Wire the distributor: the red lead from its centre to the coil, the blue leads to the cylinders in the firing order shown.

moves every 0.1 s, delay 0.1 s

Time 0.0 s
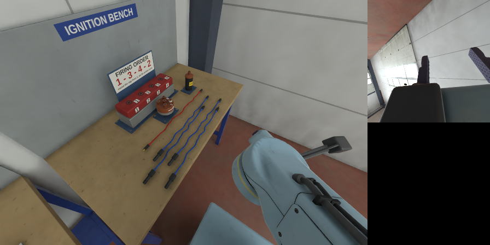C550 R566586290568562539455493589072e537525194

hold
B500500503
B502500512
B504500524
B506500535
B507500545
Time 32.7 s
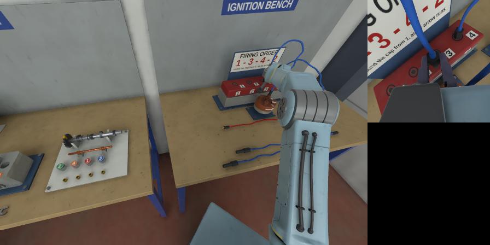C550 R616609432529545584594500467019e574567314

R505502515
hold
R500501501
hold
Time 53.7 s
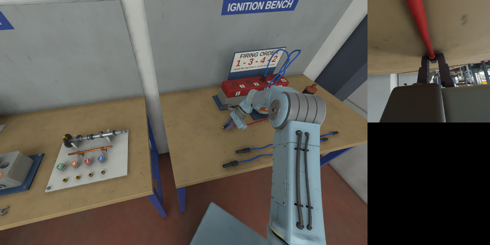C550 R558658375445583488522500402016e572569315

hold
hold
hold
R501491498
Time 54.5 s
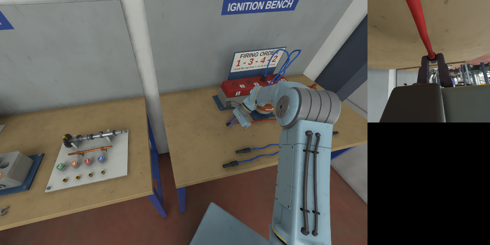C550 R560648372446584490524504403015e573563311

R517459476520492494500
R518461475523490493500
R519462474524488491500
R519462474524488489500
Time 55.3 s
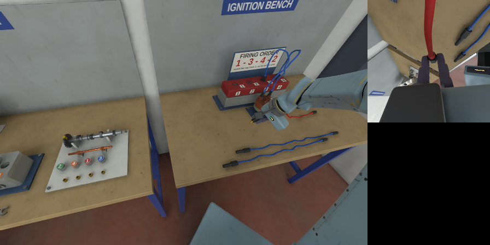C550 R576613350467588535560548436015e572527269

R519461474520489483500
R519461474519489481500
R519460474518490480500
R519460474518490479500
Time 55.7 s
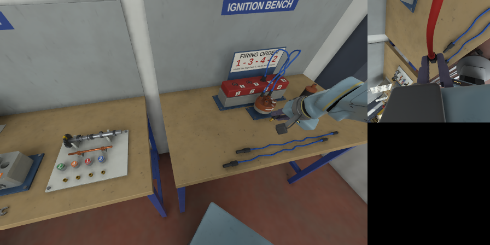C550 R584596338483581556581544462015e564519246

R519460473517491478500
R519460473515492477500
R520459474515493476500
R522461477513494478500
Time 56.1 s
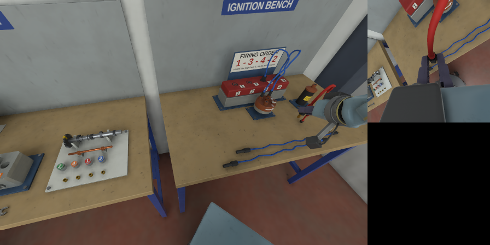C550 R591581328497570572595524480015e553517226

R524465481510495482500
R523478495506497489500
R521494511503499495500
R516513528501500498500
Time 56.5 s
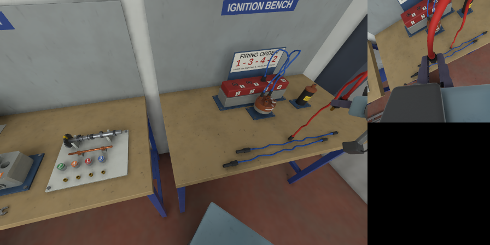C550 R602566322509557582599500489015e548518217

R510526537
R506533542
R505535542
R505535542
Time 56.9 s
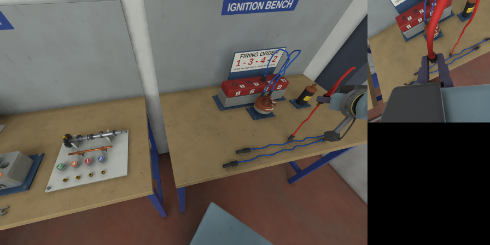C550 R607577338509557582599499489015e558517231

R504534541
R504534542
R504535542
R504534542
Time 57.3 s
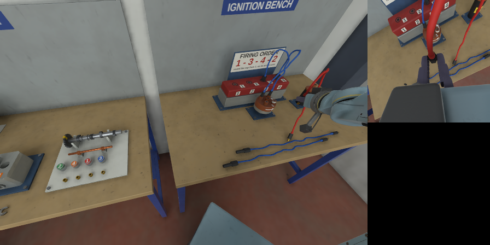C550 R609593356509557582599499489015e568520251

R504533542
R504533544
R505531544
R505528545
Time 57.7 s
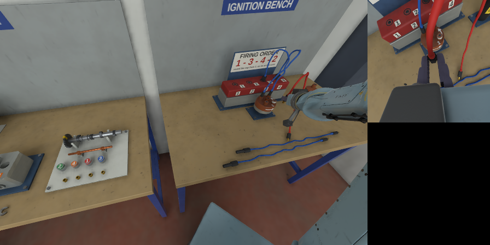C550 R611607374509557582599499489015e576529271

R505526547
R505523548
R505519545
R504513535
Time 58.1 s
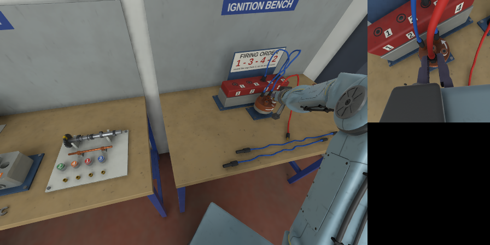C550 R613618394509557582599499489015e580541289

R503507524
R502502511
hold
R500499501
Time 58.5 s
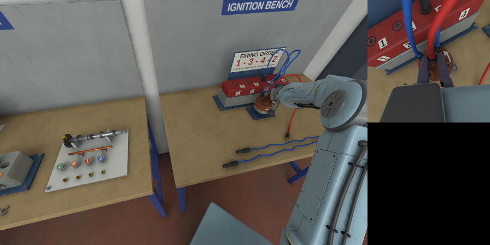C550 R614622403509557582599499489015e584549297

hold
hold
hold
hold
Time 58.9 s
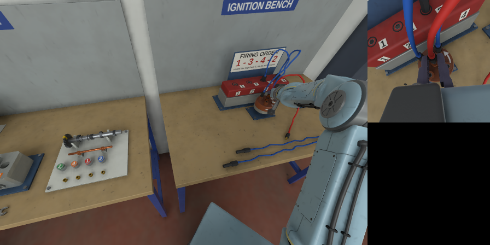C550 R614621403509557582599499489015e584549297

hold
hold
R500504500500500499500
R500509500499499499500
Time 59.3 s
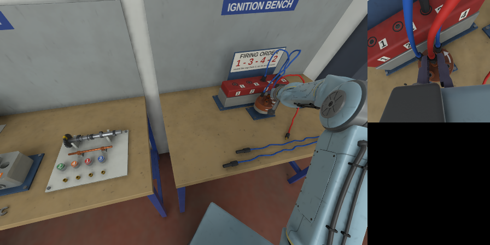C550 R614622403510556582599499489015e584549297

R500511500
R501510500
R499510500
R500512500
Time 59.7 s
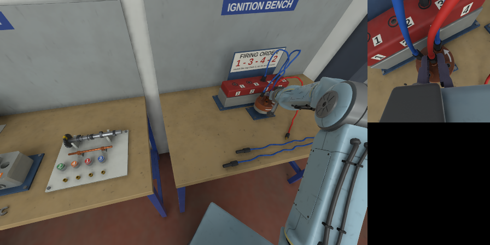C550 R614626403509557582600498490015e583551299

R500514500
R501516500497500501500
R501518500
R501522500
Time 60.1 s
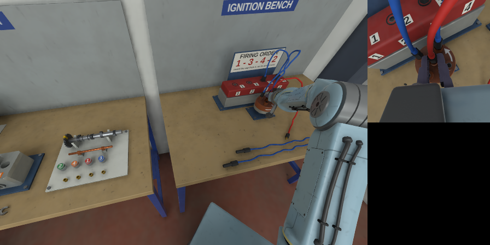C550 R615627403509557582600499490015e582552301

hold
hold
R501512500497501501500
R501506499498501500500
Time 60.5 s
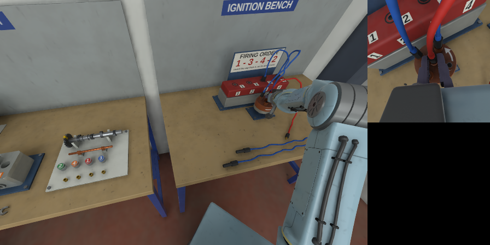C550 R615629403509556582600498490015e582553302

R500502499
R500499499e506498496
R501498499499500500500
hold
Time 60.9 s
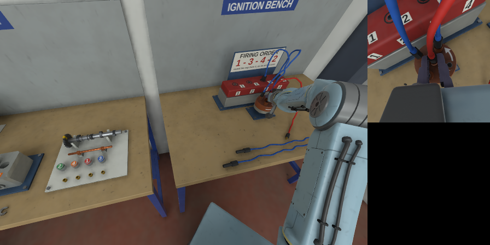C550 R614628403509557582599498490015e582552300

hold
R500498499500500500510
R500498499500500500509
hold
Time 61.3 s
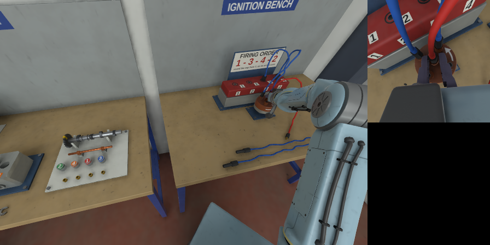C550 R614628403509557582600499490024e583552300

R501500500
hold
R499502500
hold
hold
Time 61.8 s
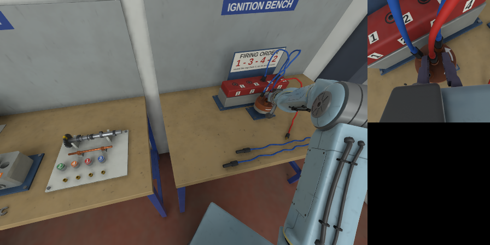C550 R614628403509557582599498490024e582552300

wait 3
R499501500
hold
hold
R499500500
hold
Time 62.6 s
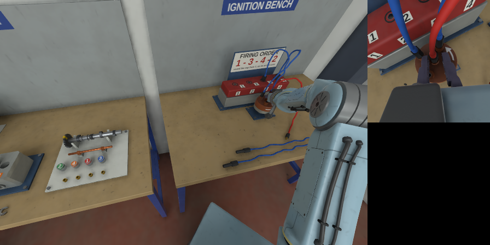C550 R614629403509557582599498490024e582552300

hold
R500496492
R499493484499500501500
R499493480497498503500
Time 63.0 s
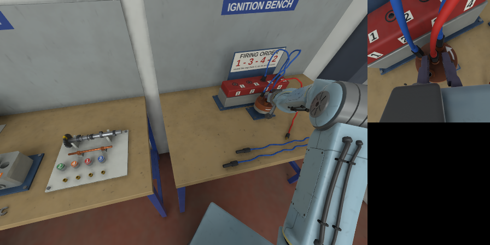C550 R613628401509557582599498490024e581551299

R502497479495496504500
R504497478494496505500
R503498480493496505505
R505503483491496506500e494497500
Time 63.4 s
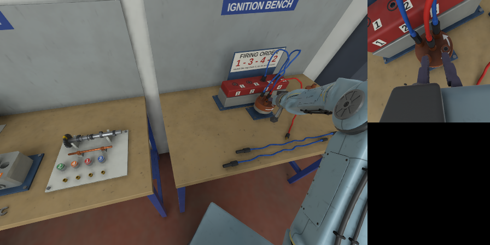C550 R614626392502562578600503494024e587546292

R507507484489497507500e486501508
R508506484488497507500e489504509
R510507483487498507500e495505508
R516512476482501509500e497508510
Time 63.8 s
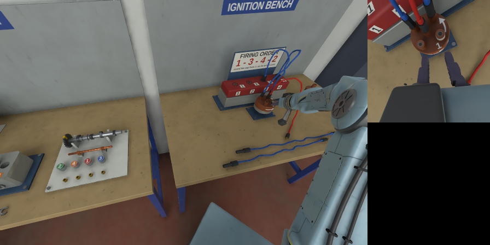C550 R617627385492573568599513498029e584545293

R520515470477505511500
R522515469475510510500
R521516472476515508500
R518516475478518507500
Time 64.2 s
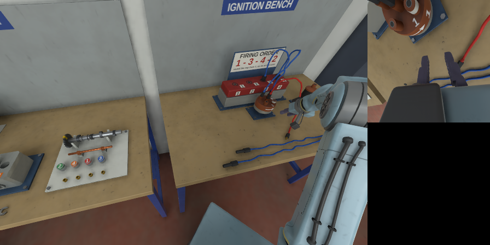C550 R624633373484589543595525484029e583550298

R517517477479520506500
R514519480482520505500
R511521484486518504500
R507519488491512503500
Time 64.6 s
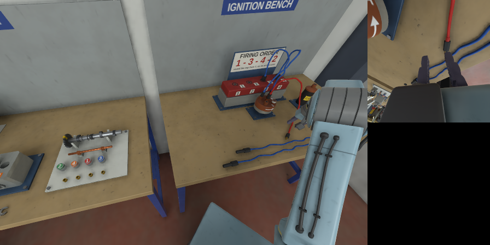C550 R632640363485597519583523450029e583557304

R504515493496506501500
R502509496498502500500
hold
hold
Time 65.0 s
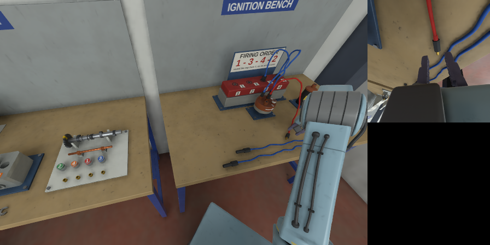C550 R634647359484598512576520438029e584561307

hold
hold
R501506500501500500500
R501514499
R500519499
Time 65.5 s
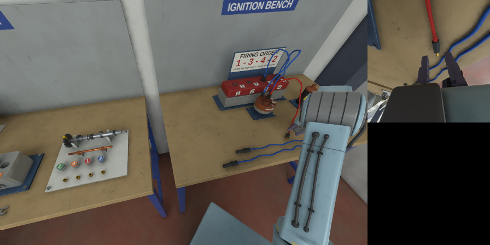C550 R634648359484598513576521438029e584562307

R499520500501500499500e499509507
R499516501
R498511501500500500500
R499505500
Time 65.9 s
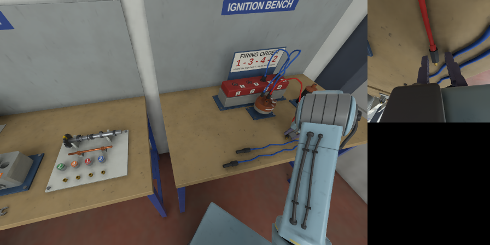C550 R634656359485598514576520438029e585565309

hold
R500500500500500500471
hold
hold
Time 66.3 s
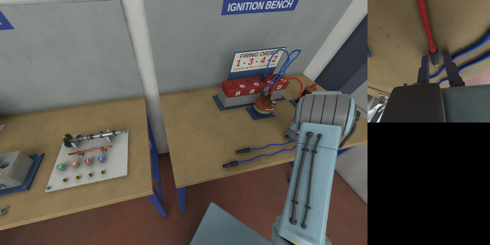C550 R634657359485598513576520438022e585566310

hold
hold
hold
hold
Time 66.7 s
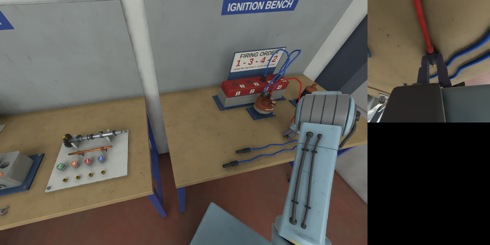C550 R634657359485598513576520438013e585566310

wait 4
R501500500
hold
hold
hold
R501492503501501499500
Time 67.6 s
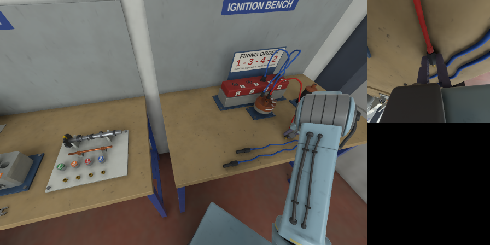C550 R634657359484598513576521438013e585566310

R504483507503504497500
R510474513508510493500
R516471520512515490500
R521471525514517486500
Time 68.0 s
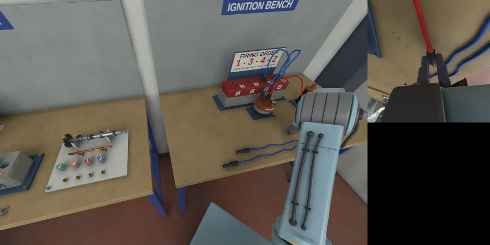C550 R635652361488598518574520436013e583562308

R525474528515518483500
R528474531515517480500
R530473532514514477500e478509512
R531471534514511475500e480514514
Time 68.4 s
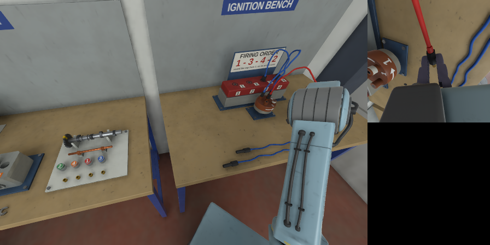C550 R647638374522590539559520422013e576560309

R531470535514508474500e486518514
R532469536514503473500
R531470537513499473500
R525477529510497478500
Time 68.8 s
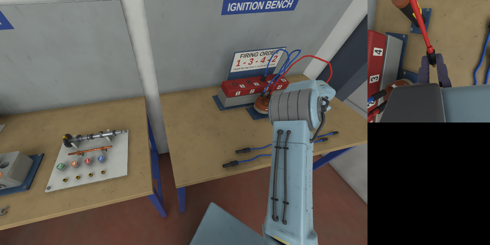C550 R660625389556565551557514419013e571567315

R519484522508496483500
R516487518507495487500
R515488518506495488500
R515489520507494487500
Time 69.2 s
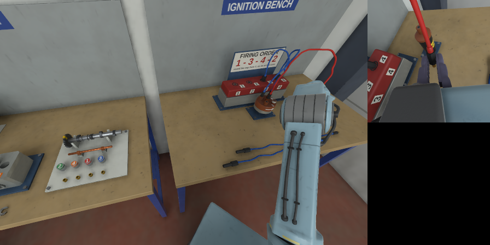C550 R669617400568541561564508423013e581569313

R514491521508492487500e543511488
R515490520508491488500
R514493523508490489500
R515496524508490490500
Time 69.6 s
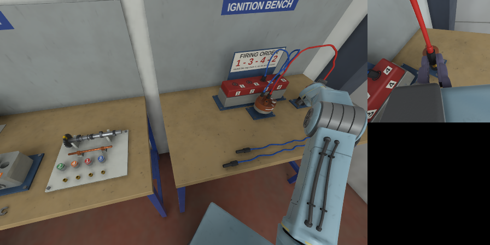C550 R676613409566522572573503431013e598574309

R517499525508490490500
R515502522506492493500
R513503516504496496500
R509503513502498498500
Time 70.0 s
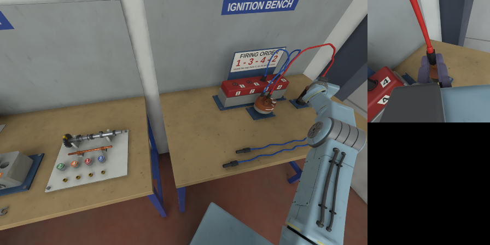C550 R682612419558505581581500442013e610592309

R505503510
R502503505500499499500
hold
R500500499500500500500
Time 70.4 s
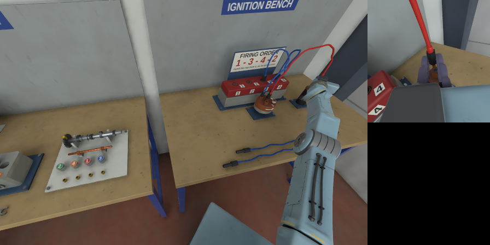C550 R685613423556503583583499444013e611608312

hold
hold
R501504501501500500500
R501509501501500499500
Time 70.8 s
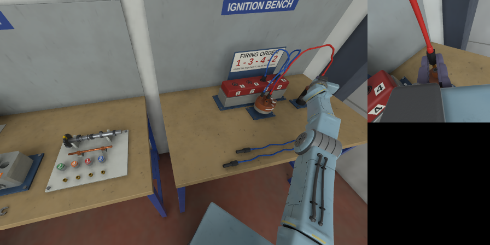C550 R685613423556503583583499444013e611607312

R501513501
R501511500500500500500
R500512501
R500513500499500501500
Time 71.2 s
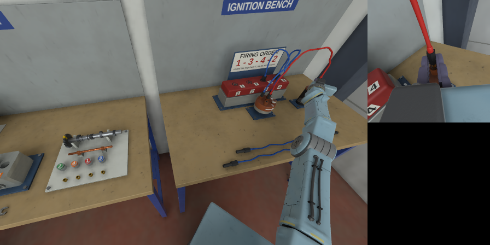C550 R685617423556501583583499444013e611614313

R501517500498500502500
R501518500498500503500
R501522501
R501526501497500503500
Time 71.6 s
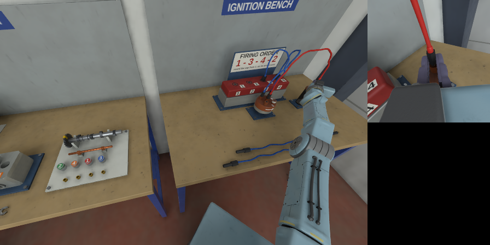C550 R685619423556501583583500444013e612615313

R501526501
hold
hold
R501520500
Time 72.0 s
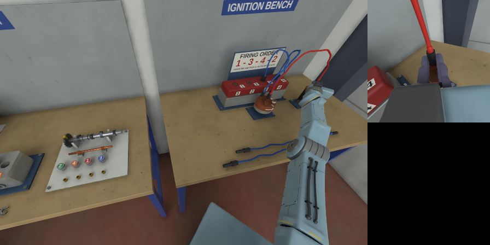C550 R685620424556500583583500444013e611619314

R501514501497500503500
R501507501498500502500
R501502501498500501500
R501498500
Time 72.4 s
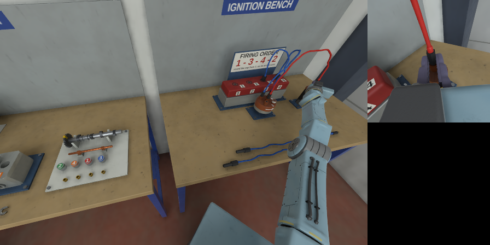C550 R685620423556501583583500444013e612617314

R501497500500500500500
hold
hold
R500497500500500499511
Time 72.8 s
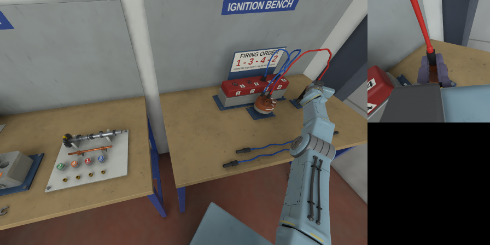C550 R685620423556502583583500444013e612614313

hold
R501498500
hold
hold
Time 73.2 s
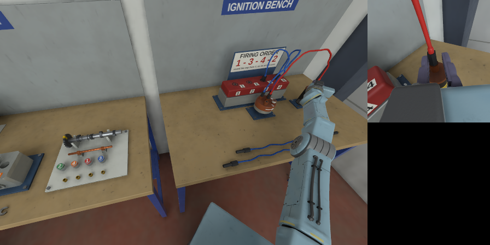C550 R685619423556502583583499444024e611614313

R500501500
R499502501
hold
R499501500
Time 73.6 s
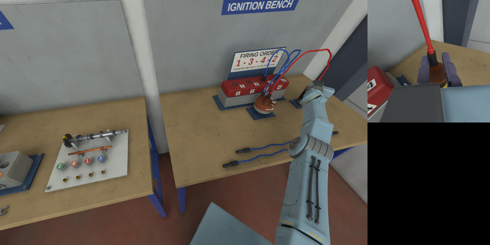C550 R685619423556502583583499444024e611616313

hold
hold
R499499497500500501500
R496496493
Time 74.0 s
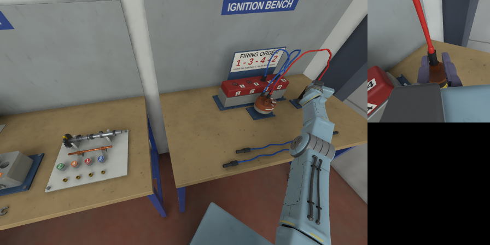C550 R685619423556502583583499444024e611614313

R493492491
R494497486498499502500
R495498479495498506500
R495497473494498508505
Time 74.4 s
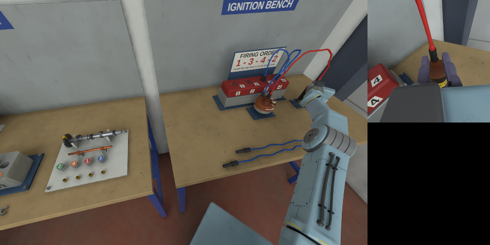C550 R683618419556504583583500444024e613596309

R500507468489498512500
R509517462484499518500
R516521459482504519500
R517524460482508519500
